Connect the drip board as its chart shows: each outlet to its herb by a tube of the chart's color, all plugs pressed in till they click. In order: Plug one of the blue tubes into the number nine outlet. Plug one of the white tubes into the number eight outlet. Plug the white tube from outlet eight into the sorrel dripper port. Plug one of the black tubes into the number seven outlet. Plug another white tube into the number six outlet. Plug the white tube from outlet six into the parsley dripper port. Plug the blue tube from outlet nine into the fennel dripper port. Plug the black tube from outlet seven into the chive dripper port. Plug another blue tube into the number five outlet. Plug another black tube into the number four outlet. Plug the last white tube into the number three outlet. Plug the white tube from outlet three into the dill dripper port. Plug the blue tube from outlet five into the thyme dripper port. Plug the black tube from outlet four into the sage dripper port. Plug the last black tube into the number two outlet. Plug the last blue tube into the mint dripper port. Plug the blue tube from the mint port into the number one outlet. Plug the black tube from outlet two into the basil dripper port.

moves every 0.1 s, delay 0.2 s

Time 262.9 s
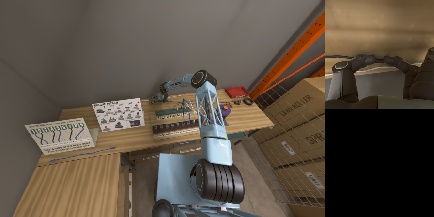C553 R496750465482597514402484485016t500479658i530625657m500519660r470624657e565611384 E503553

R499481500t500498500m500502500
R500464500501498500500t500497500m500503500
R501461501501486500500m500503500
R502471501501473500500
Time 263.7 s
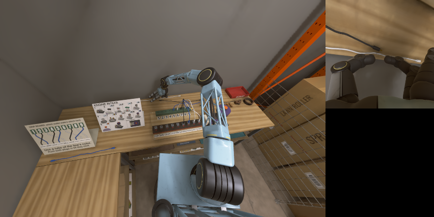C553 R496734466478597511413485453022t500476658i530625657m500522660r470624657e574606382 E503553

R501489502505466503500
R501488502505466504500
R501493504506467505500
R502505505506469505500e506530500
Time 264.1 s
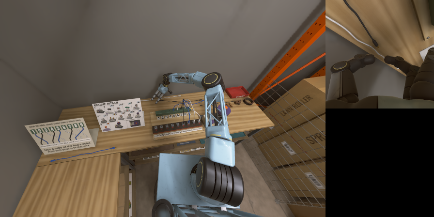C553 R496729467471596503449487415022t500476658i530625657m500522660r470624657e582614382 E503553

R501516504505476504500e501532501
R500525502503488502500e498528501
R500523501
R500513500
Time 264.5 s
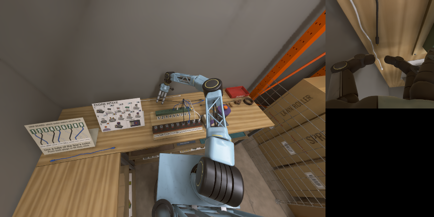C553 R497729469464593496493493401023t500476658i530625657m500522660r470624657e584626382 E503553

hold
hold
hold
hold
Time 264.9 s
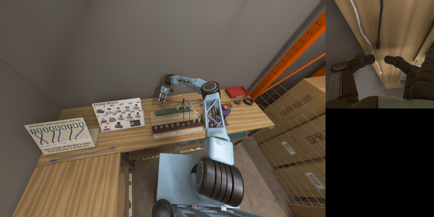C553 R497735469464593496495494400023t500476658i530625657m500522660r470624657e584631382 E503553

R501513500499501500500
R502526501499502500500
R501533501
R501530501500502500500
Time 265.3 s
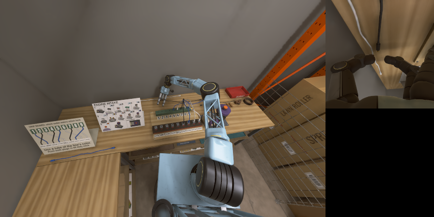C553 R497739469464593496494493400023t500476658i530625657m500522660r470624657e583632383 E503553

R501523500
R500515500
R500507500
Rt500499501
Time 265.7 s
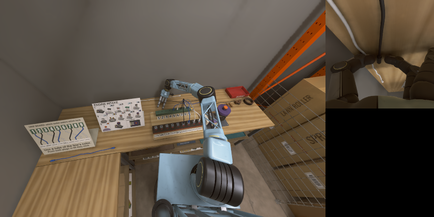C553 R497751469464593496492493401022t500476657i530625657m500522660r470624657e580641382 E503553

hold
Rt500498502
Rt500501502m500498500
Rt500504502m500495500
Rt500504501m500495500
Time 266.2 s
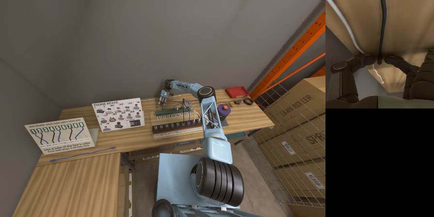C553 R497751470464593497492494400022t500477656i530625657m500522660r470624657e580641383 E503553

Rt500504501m500495500
Rt500498501m500495500
Rm500495500
Rm500495500
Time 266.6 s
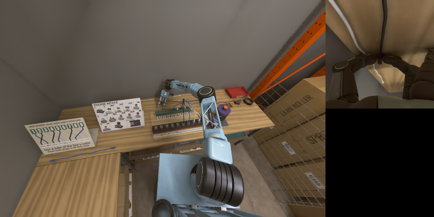C553 R498751470464593497492494400015t500479657i530625657m500517660r470624657e580641382 E503553

Rt500499501m500495500
Rt500499501m500495500
Rt500501501m500499499
Rt500507498i500498502m500490494r500497503
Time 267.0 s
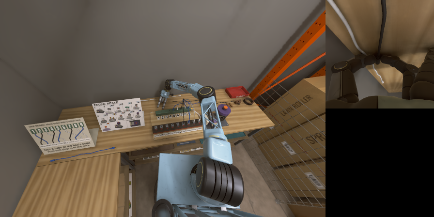C553 R497751470464593497492494400010t500478657i530625657m500511661r470624657e580641382 E503553

Rt500514494i500494505m500481487r500493506
Rt500517492i500492507m500476483r500493506
Rt500517492i500492506r500492506
Ri500492506m500476483r500492506
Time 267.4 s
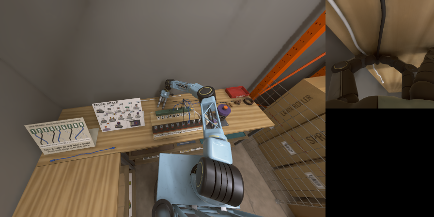C553 R498751470464593497492494400007t500479657i530623659m500509659r470620661e580641382 E503553

Rt500517491i500492506r500492506
Ri500492506m500475483r500492505
Rt500518491r500492505
Ri500492506r500492505
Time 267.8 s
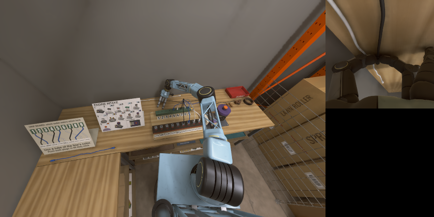C553 R498751470464593496492493401006t500479657i530620661m500509660r470612667e580641383 E503553

Rr500492504
hold
hold
Rt500518490i500492506m500474481r500495502
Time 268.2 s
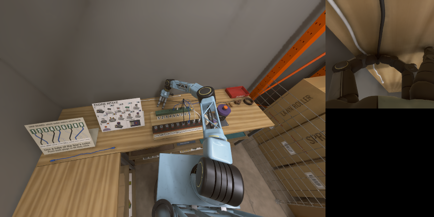C553 R498751470464593496492493401006t500480658i530619662m500509660r470601674e579641383 E503553

R499502499
R499499499
R499494500
R500489500i500492506
R500481500t500518490i500492505m500473481
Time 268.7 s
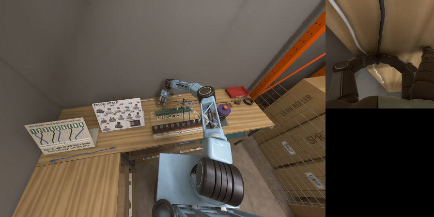C553 R498750469464593495492492401006t500480658i530615665m500509661r470595676e580641382 E503553

R500477500t500515492i500492505m500477485r500498501
R500485500t500512494i500492505m500482489r500495502
Rt500509495i500492505m500486491r500496502
R500500500i500495503r500499500
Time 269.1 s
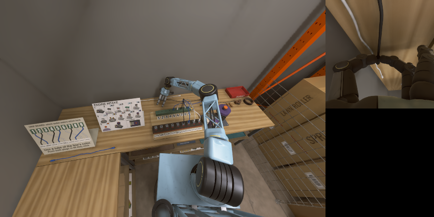C553 R497742470464593497492493401006t500481658i530605671m500509661r470594676e582636383 E503553

Ri500499500r500502499
R500497499
R501486497502499498500i500500499
R501473494505498496500i500498501
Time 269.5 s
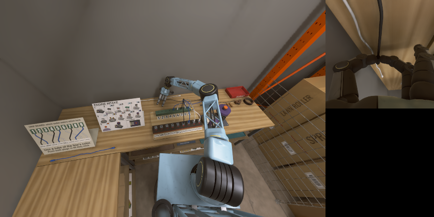C553 R497742470464593496492493401006t500480658i530600675m500509661r470592677e582635382 E503553

R501470490510495492500t500510495i500496502m500484491r500501500e512458497
R500474486515492488500t500509495i500496502m500486491e508449496
R500479483517490485500t500510495m500485491r500501500e498444496
R500481482517490484500t500512494m500482489e487441495
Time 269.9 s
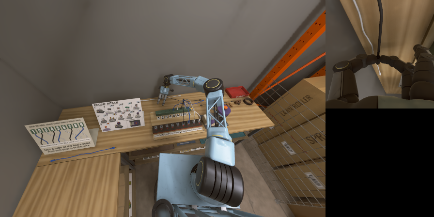C553 R498732467472596506498505400006t500480658i530598675m500509661r470594676e586624382 E503553

R500483482517490482500t500513493i500499500m500480487
R501485482517489480500t500515492m500477485
R501487481516489478500t500516490m500475482
R501488481515490476500t500518489m500473480
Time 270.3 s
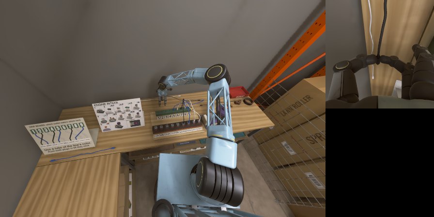C553 R498725460494595529517530406006t500481659i530595676m500509661r470595676e581599379 E503553

R501490481514491475500e450474495
R501492481514491474500e450484496
R502493481513492473500e448492497
R502494480512494472500
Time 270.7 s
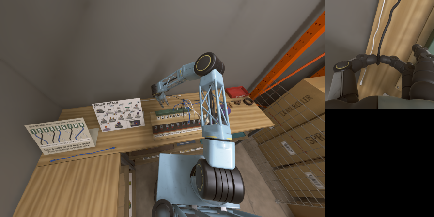C553 R500720452518584551544539419005t500481659i530595676m500509661r470595676e563581377 E503553

R502496479511495472500
R503498478510496471500
R504500476509497470500
R504503475508499470500
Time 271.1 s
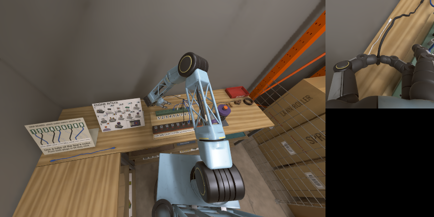C553 R502717443541562567567530432005t500481659i530595676m500509661r470595676e541579375 E503553

R508507471507500472500
R514513466506501474500
R523517467505502481500
R532520473
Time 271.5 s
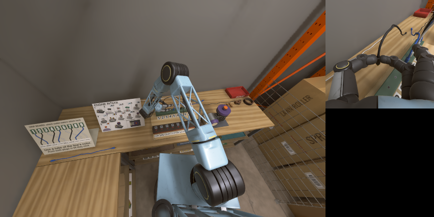C553 R506718432558534574577507437005t500481658i530595676m500509661r470595676e519588373 E503553

R535517482
R531512490500501499500t500516491i500499500m500475483r500499500
R519506495t500516490m500474482
R508502498t500513492i500498501m500479486r500498501
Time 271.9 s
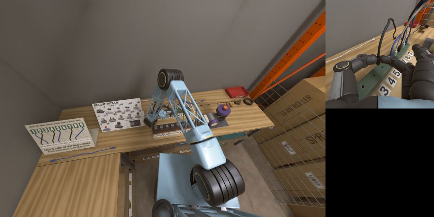C553 R519725422562524575577500436005t500481659i530595676m500509661r470595676e513598375 E503553

R502500500t500510494i500496502m500484490r500497501
Rt500509495i500498501m500486491r500498501
Ri500501500r500501500
hold
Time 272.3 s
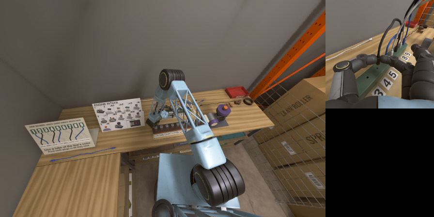C553 R522726421562524575577500436005t500481659i530592677m500509661r470592677e516599376 E503553

hold
R500503500
R499508500
R499510500
R500507500
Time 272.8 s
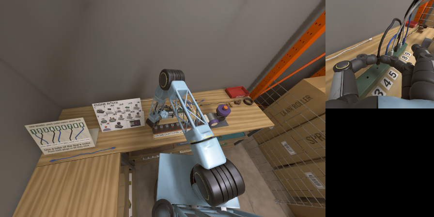C553 R522726421562524574577500436005t500481659i530594677m500510661r470594677e515600376 E503553

R501504500
R501503500
R500503501
R500503501
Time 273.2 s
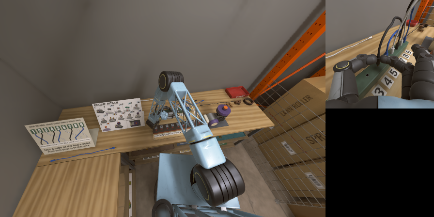C553 R522730421563524574577500436005t500481659i530594677m500510661r470594677e515603376 E503553

R500503500
Ri500501499m500484491r500501499
hold
Rt500511494m500482489
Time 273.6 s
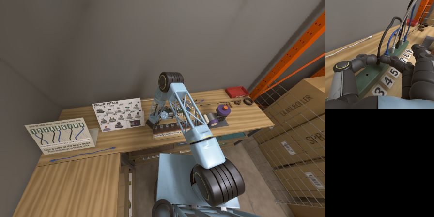C553 R522731422563524574577500436005t500481659i530594677m500510661r470594677e515604376 E503553

Rt500513492m500479486
R501502500t500515491m500476483
R501504500t500517490m500474481
R500506500t500517489m500473480
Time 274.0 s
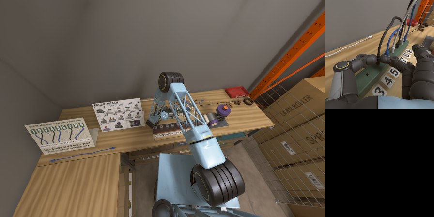C553 R522731422562524574577500436005t500481659i530595676m500510661r470595676e515604376 E503553

R500508500
R500508500
R500509499
R501508499
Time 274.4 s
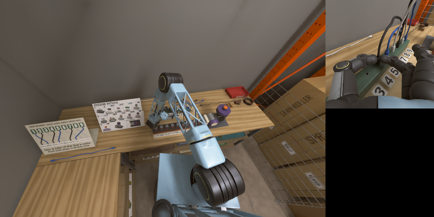C553 R522732422563524574577500436005t500481658i530595676m500510661r470595676e514606377 E503553

hold
hold
R500503499
R500502499
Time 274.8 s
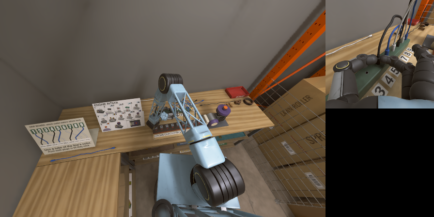C553 R522734422562523575577500436005t500481658i530595676m500510661r470595676e514607377 E503553

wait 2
R501501499t500512493m500480487
R501500500t500504498m500493497
R501499500t500499500m500500501
Rm500501500
